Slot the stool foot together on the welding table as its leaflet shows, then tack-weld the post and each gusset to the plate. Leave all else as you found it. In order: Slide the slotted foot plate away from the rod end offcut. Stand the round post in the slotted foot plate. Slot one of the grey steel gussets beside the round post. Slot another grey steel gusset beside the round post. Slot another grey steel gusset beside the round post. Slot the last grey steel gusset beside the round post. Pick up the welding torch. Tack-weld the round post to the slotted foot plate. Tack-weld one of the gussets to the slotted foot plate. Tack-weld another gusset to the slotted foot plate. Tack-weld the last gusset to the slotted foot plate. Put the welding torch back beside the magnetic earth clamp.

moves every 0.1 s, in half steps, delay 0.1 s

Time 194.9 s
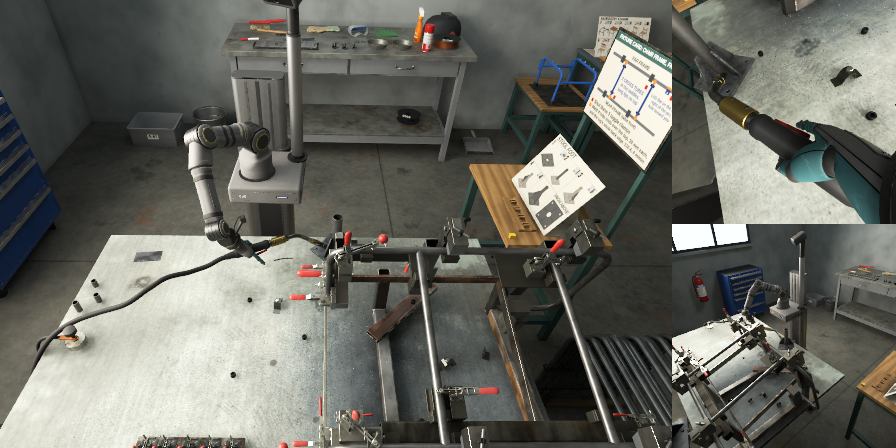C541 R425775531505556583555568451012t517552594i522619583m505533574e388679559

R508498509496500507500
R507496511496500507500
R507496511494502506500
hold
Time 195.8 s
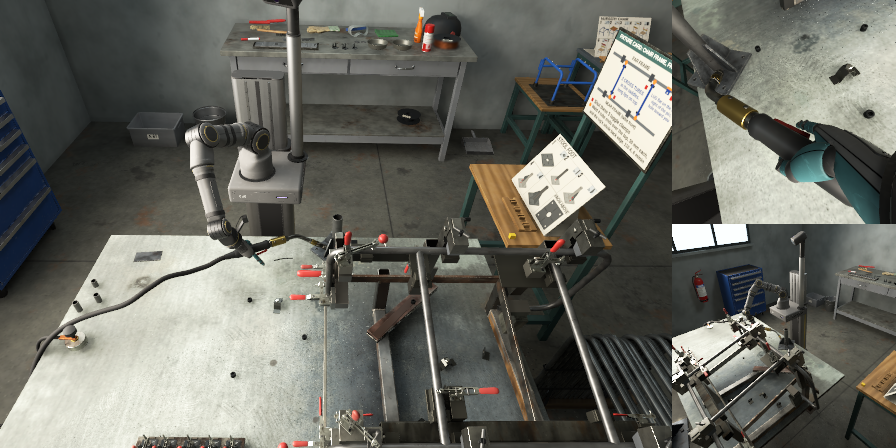C541 R425775531503557582552569450012t516552594i522619583m505533574e389677559

Rt497515489
Ri498495505
Ri498494505
Rm502496490
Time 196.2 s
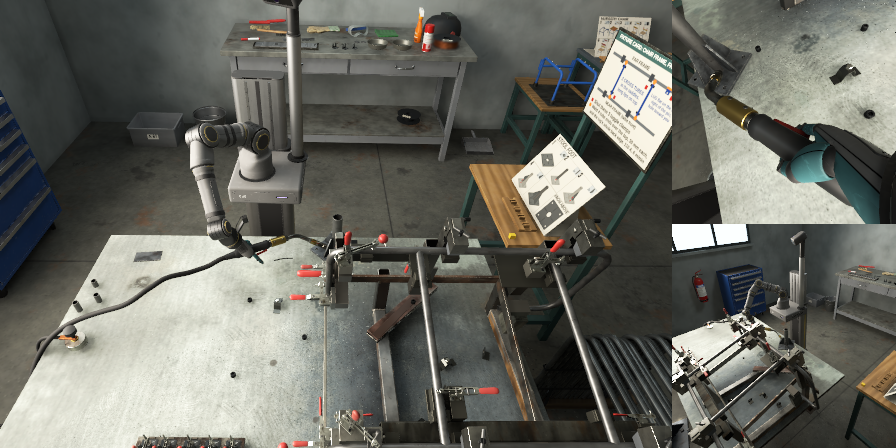C541 R425775531503557582552569450008t515552594i520612591m505533574e390678559

Ri498493505
Ri499494504
hold
hold
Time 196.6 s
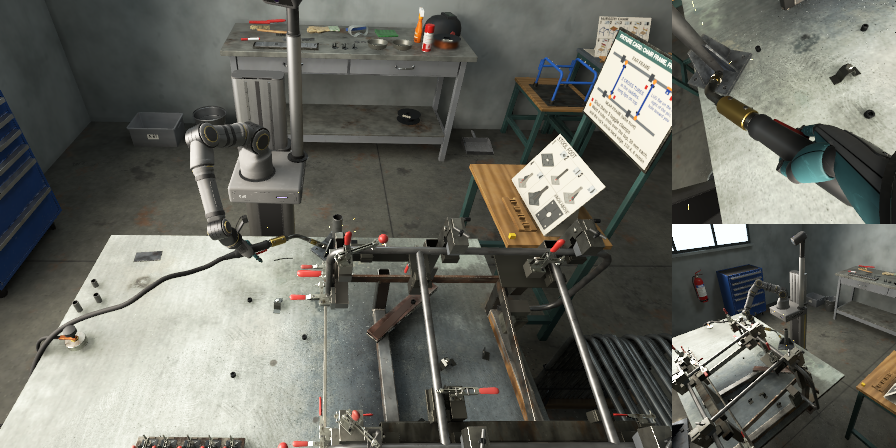C541 R425775531503557582552569450005t516552594i518605596m505533574e390678559

Rt499514490
Rt498515489
Rt497515489
Rt496515489
hold
Rt496515488
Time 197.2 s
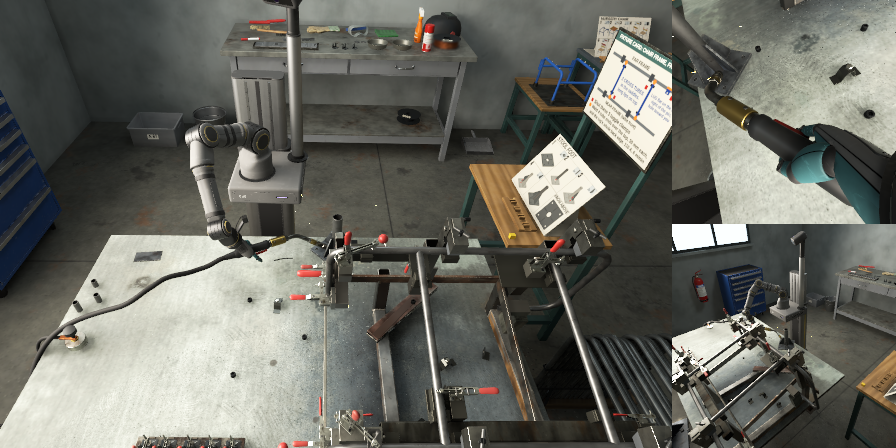C541 R425775531503557582552569450005t516552595i518605596m505533574e390678559

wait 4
Rt500514490
hold
Rt499514489
Rt498514489
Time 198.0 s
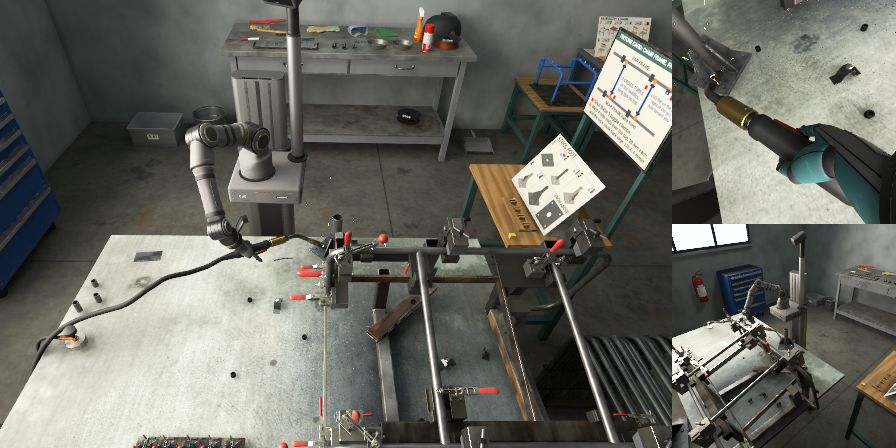C541 R425775531503557582552569450004t516552594i518605596m505533574e390678559

Rt497514489
hold
Rt496514489
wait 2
Rt499513490i501507494
Rt498513490i502505495
Rt497514490i503505495
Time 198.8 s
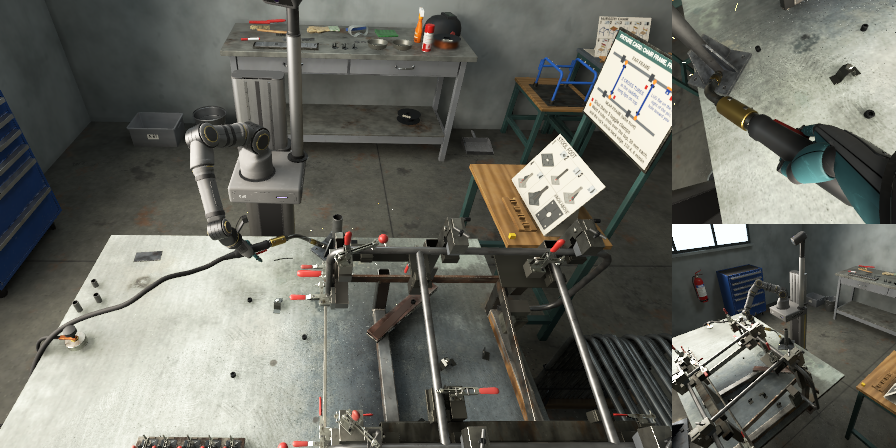C541 R425775531503557582552569450006t516553594i519608593m505533574e390678559

Rt496514490i503505495
Rt495514489i502508492
Ri501510490
Rt495514488i499507493
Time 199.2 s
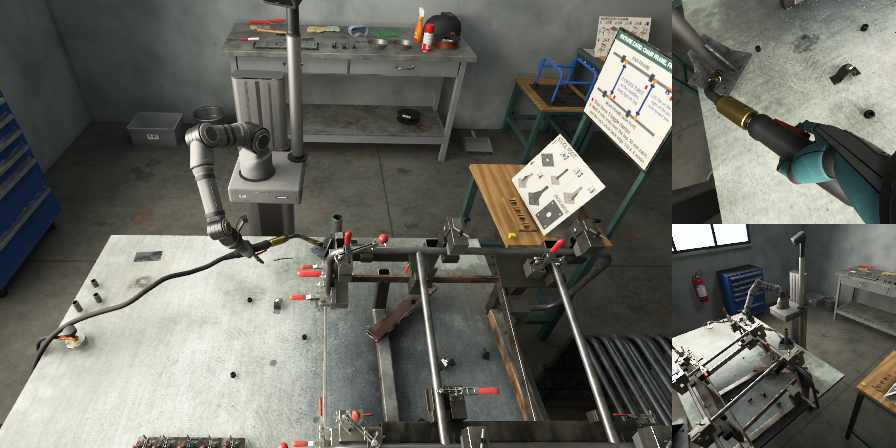C541 R425775531503557582552570450009t516553594i522614587m505533574e390678559

hold
hold
Rt500512491i500499501
hold
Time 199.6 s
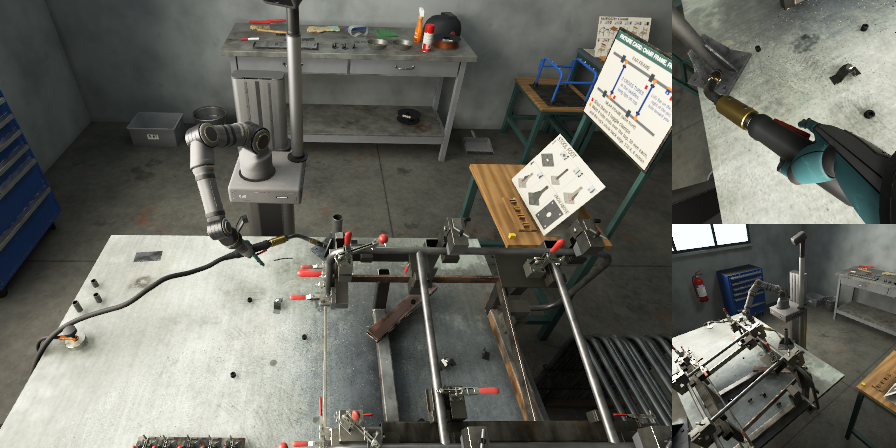C541 R425775531503557582552570450012t516553593i521621581m505533574e390678559

Rt499512491
hold
Rt498512490
R506494508498500499500t497513490
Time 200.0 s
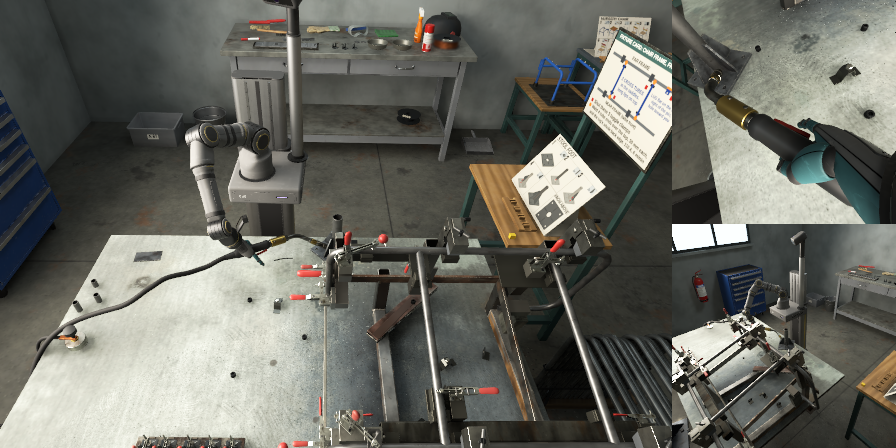C541 R425775531503557582552570450011t516553593i521620582m505533574e390678559

R503492505499500496500
R498490499500502494500
R490488491502502494500
R482490484
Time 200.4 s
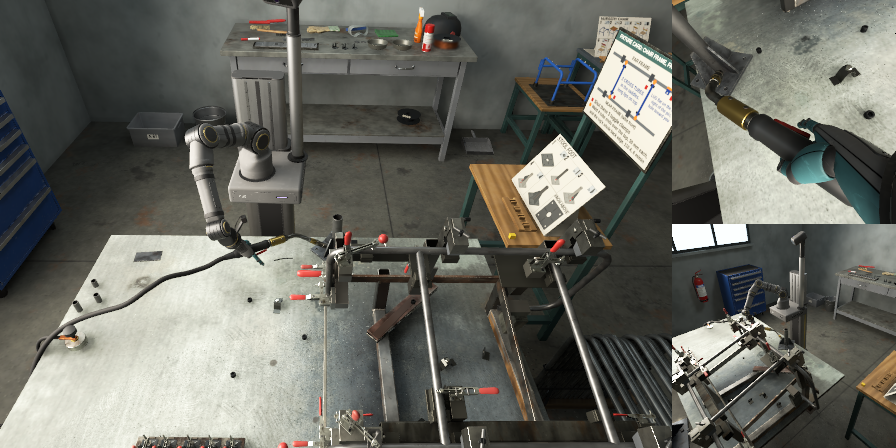C541 R424774530504556583553569451011t516553593i521620582m505533574e389679559

R477494480500502500500
R479498481
R483500486
R488498492
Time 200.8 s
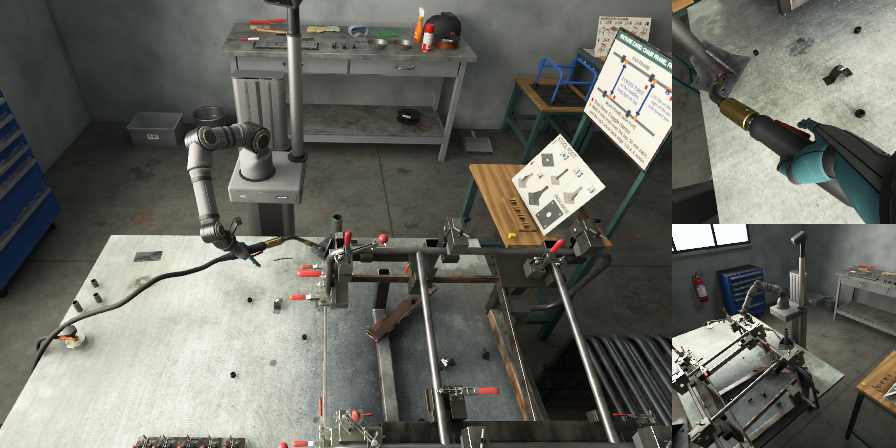C541 R421774527504555583554569452011t516553593i521620582m506533574e388681558

R494498498
hold
hold
hold
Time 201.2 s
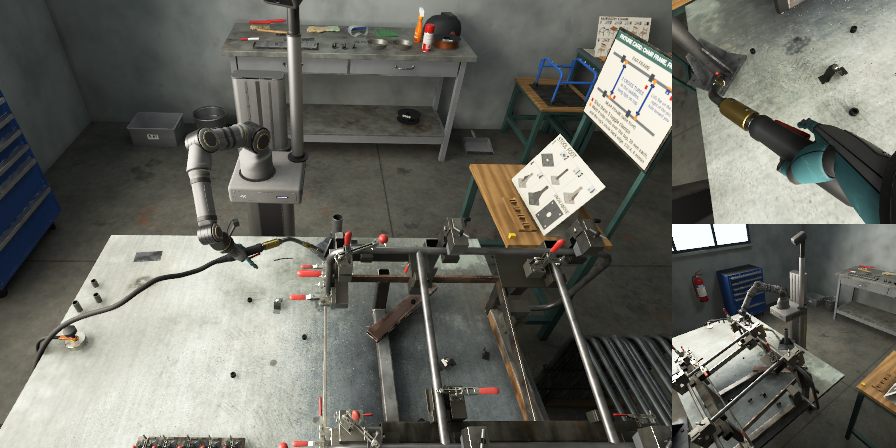C541 R419774525503556583554569452011t516553593i521620582m506533574e389682558

hold
R504496501
R505496497498506499500
R508494494
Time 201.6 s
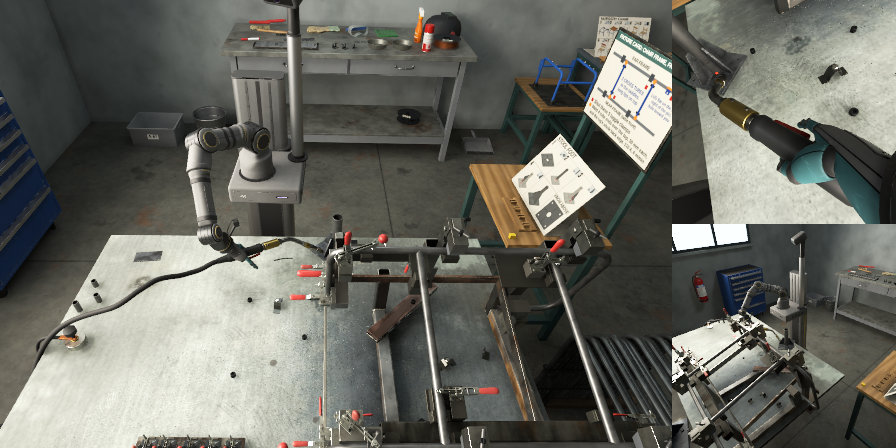C541 R419774525503556583554569452011t516553593i521620582m506533574e389682558

R508494494498508499500
R507496498e491506501
R506500502e491504503
R503500503498504501500
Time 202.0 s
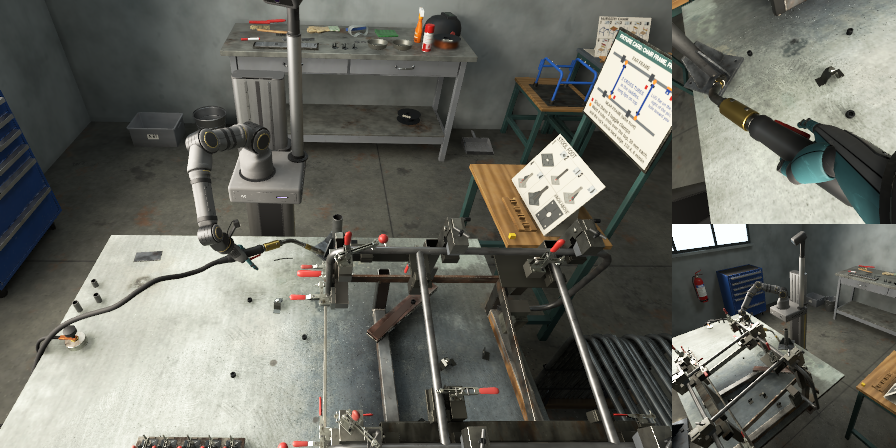C541 R420774523504556583553569451011t516553593i521620582m506533574e389682557

R501500504497504503500
R501498504496504505500
R501498504496506507500
hold
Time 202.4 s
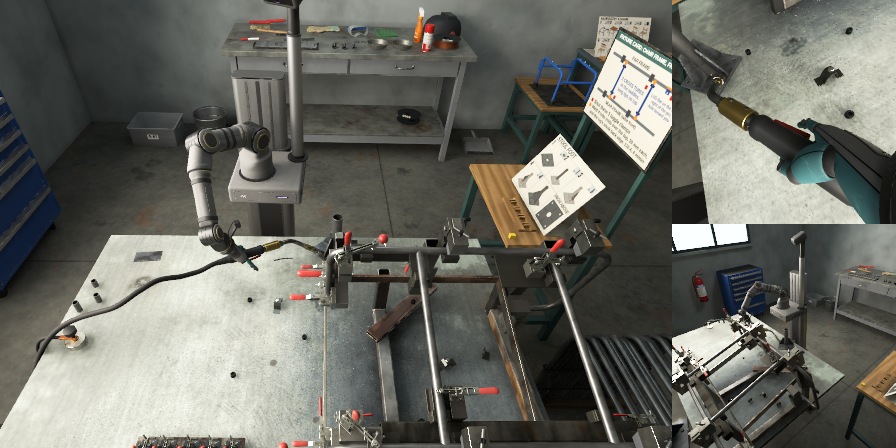C541 R420774523503557582552569450011t516553593i521620582m505533574e389682557

hold
hold
hold
hold
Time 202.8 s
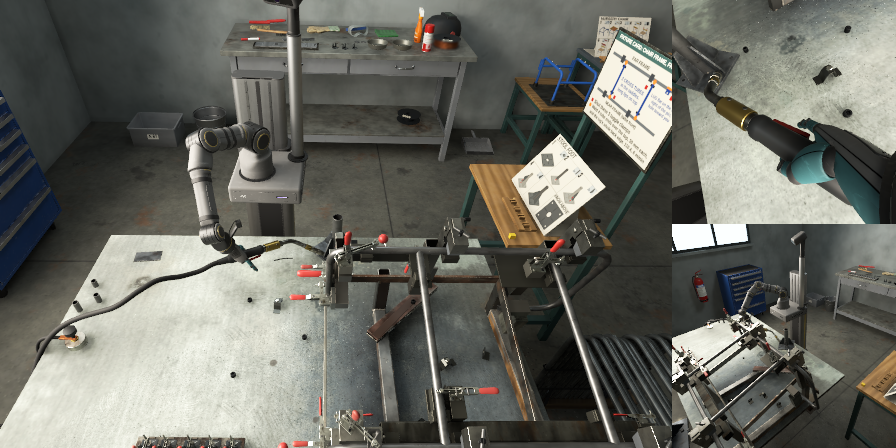C541 R420774523503557582550570449011t516553593i521620582m505533574e389681557

Rt499513491i500495506
Rt499513490i499495506
Rt498513490i499495506
Rt497513490i499495506
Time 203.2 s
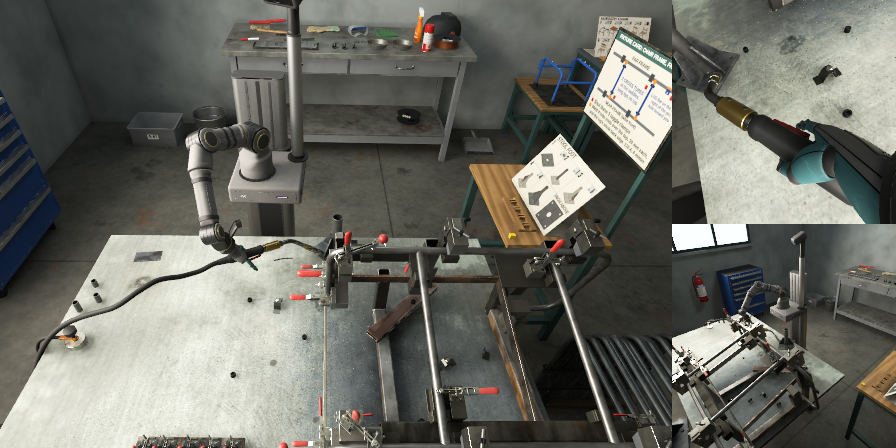C541 R420774523503557582550570449010t516553593i521616586m505533574e389681557

Rt496514489i499495505
Ri499494505
Rt496514489i499494505
hold
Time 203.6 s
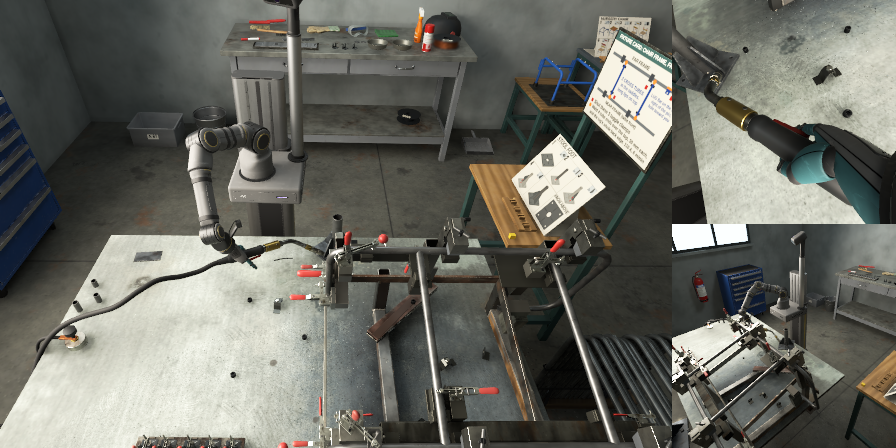C541 R420774523503558582550570449007t515553593i520611591m505533574e389681557

hold
hold
hold
Rt500513490
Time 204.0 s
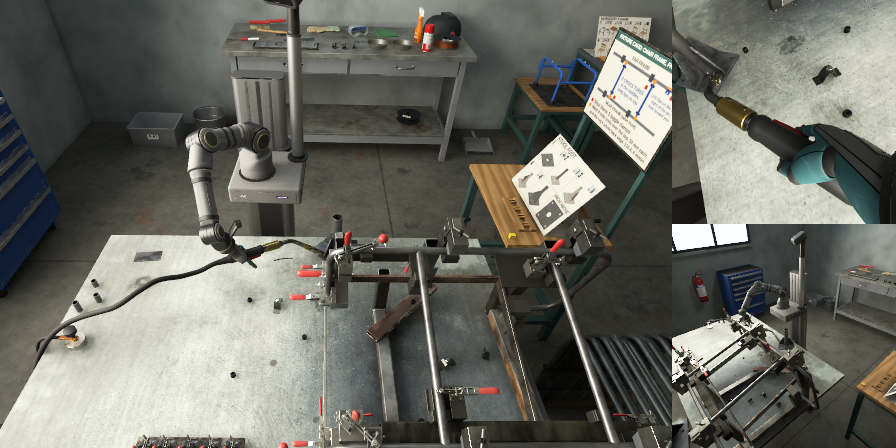C541 R420774523503558582550570449006t516553593i520609593m505533574e389681558

hold
Rt499513490
Rt498513490
hold
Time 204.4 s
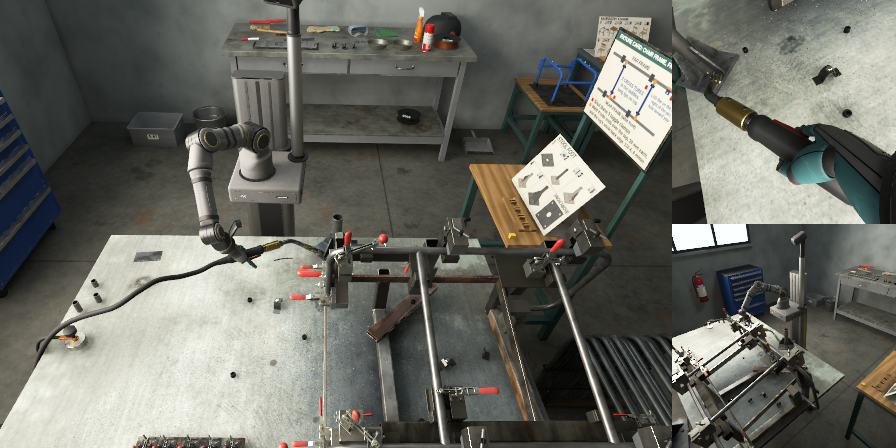C541 R420774523503558582550570449006t516553593i520609593m505533574e389681558

Rt497514490
hold
Rt498514491i502507494
Rt498514490i502505495
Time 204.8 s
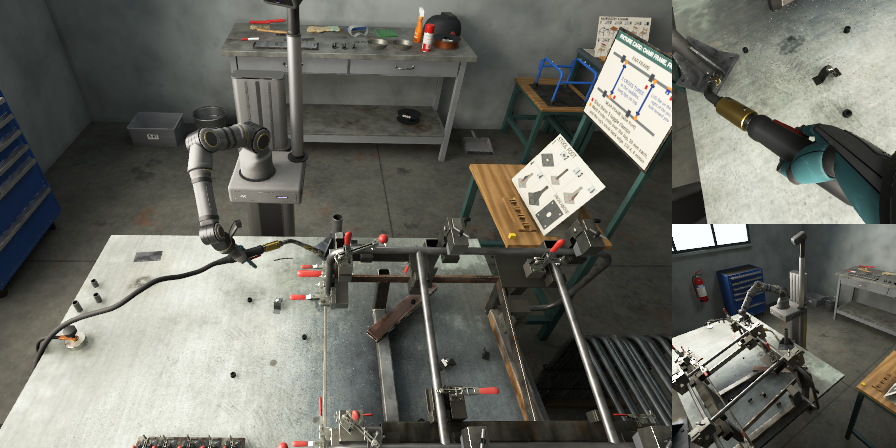C541 R420774523503558582550570449006t516552594i520609593m505533574e389681558

Rt497515489i503505495
Ri502505495
Rt496515488i502507492
Rt495515488i500506493
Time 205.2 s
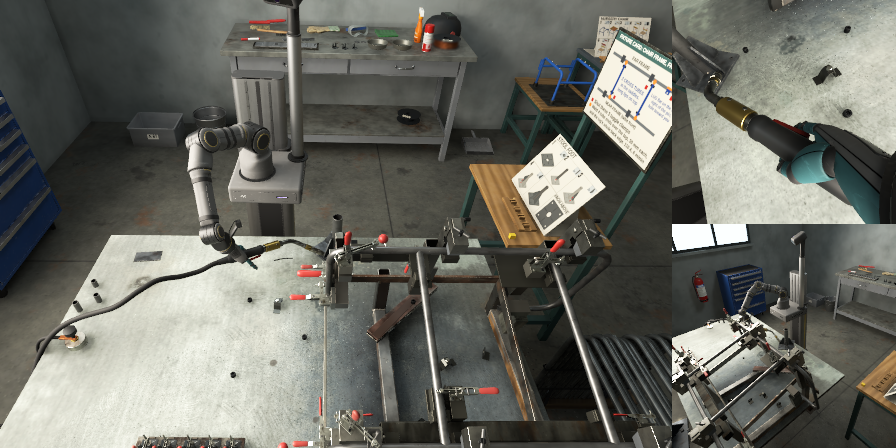C541 R420774523503558582550570449010t516552594i523617586m505533574e389681557

Ri499502497
hold
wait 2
Rt500513490i499492508
Ri498489510
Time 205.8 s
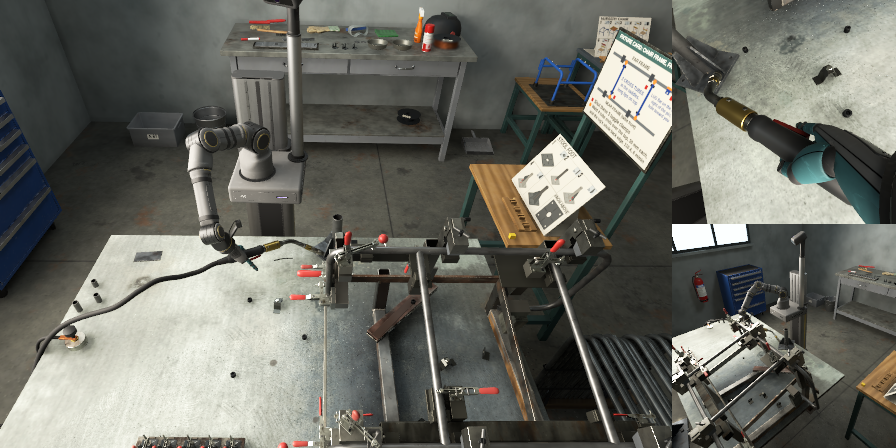C541 R420774523503558582550570449011t515553594i522618584m505533574e389681557

Ri499491508
Ri499498502
R502498507i500503497
Rt498513490
